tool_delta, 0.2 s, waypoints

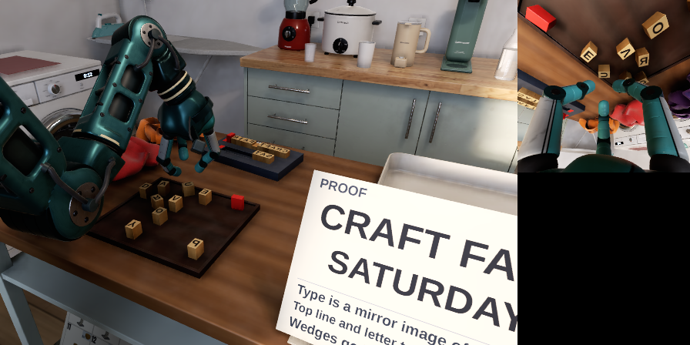R -134 327 645, -11 95 29, -98 -15 13, 32, tips 0 -24 153, 21 12 152, -22 12 152. Base. Camera 406, 1 47 88, 100 -2 0

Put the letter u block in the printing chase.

R499501513500500499499t500500500i500500501m500500500 B500500500
